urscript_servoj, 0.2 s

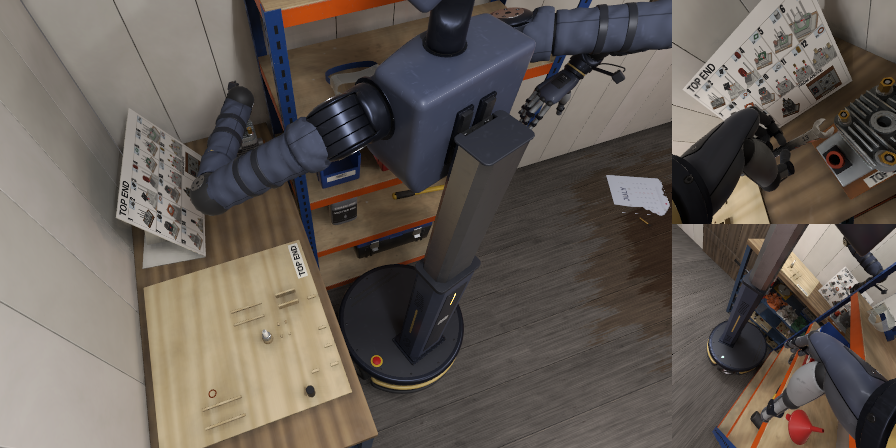R joints 72 143 -118 115 124 -70 -132, 17 -466 242, 0 0 -100, 13 99 0, 96, tips 15 -12 123, 21 106 124, 4 106 125, -13 107 122, -28 104 102. L joints 39 50 -53 103 33 -100 108, 501 333 191, -6 -14 -99, -37 -91 15, 2, tips 17 -34 107, 19 -56 108, 6 -45 63, -10 -43 56, -22 -42 51. Torso joints 932. Base. Camera -416 558 1135, 47 -30 -83, -58 -81 -4
servoj([1.2578, 2.4934, -2.0600, 2.0111, 2.1559, -1.2161, -2.3045]) # right
rq_move(0) # right
set_thumb([0.015, -0.012, 0.123]) # right
set_index([0.021, 0.106, 0.124]) # right
set_middle([0.004, 0.106, 0.125]) # right
set_ring([-0.013, 0.107, 0.122]) # right
set_little([-0.028, 0.104, 0.102]) # right
servoj([0.6752, 0.8738, -0.9267, 1.8034, 0.5676, -1.7506, 1.8791]) # left
rq_move(250) # left
set_thumb([0.017, -0.034, 0.107]) # left
set_index([0.019, -0.056, 0.108]) # left
set_middle([0.006, -0.045, 0.063]) # left
set_ring([-0.010, -0.043, 0.056]) # left
set_little([-0.022, -0.042, 0.051]) # left
set_torso([0.932])
set_base([0.000, 0.000, 0.0000])

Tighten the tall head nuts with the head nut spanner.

servoj([1.2569, 2.4947, -2.0587, 2.0115, 2.1564, -1.2171, -2.3050]) # right
servoj([0.6986, 0.8859, -0.9568, 1.8048, 0.5894, -1.7399, 1.8929]) # left
rq_move(255) # left
set_thumb([0.018, -0.040, 0.102]) # left
set_index([0.020, -0.051, 0.105]) # left
set_ring([-0.010, -0.043, 0.055]) # left
set_little([-0.021, -0.042, 0.052]) # left
set_base([0.000, 0.000, 0.0001])
